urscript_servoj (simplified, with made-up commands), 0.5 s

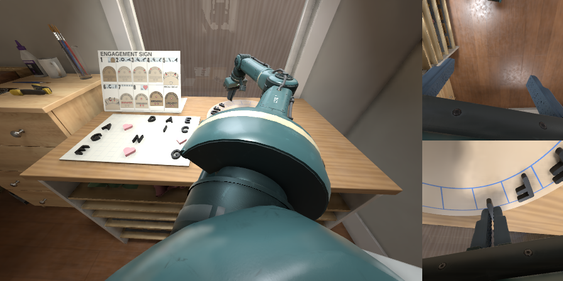R joints 88 104 -83 46 91 -72 -13, 195 -854 865, 26 -27 -93, 71 70 -1, 6. L joints 154 34 -120 91 -40 101 -131, 378 175 1136, 0 0 -100, 0 100 0, 110. Torso joints 258. Base. Head -72 40. Camera 56 -81 1195, 24 -73 -64, -95 -31 0
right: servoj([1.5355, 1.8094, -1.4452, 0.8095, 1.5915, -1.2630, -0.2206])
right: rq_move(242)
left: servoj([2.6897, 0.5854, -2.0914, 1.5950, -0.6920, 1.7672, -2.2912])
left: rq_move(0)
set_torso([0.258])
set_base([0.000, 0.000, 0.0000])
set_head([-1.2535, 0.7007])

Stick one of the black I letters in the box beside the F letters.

right: servoj([1.5427, 1.8142, -1.5432, 0.8146, 1.6531, -1.1962, -0.2232])
right: rq_move(255)
set_base([0.000, 0.000, -0.0001])
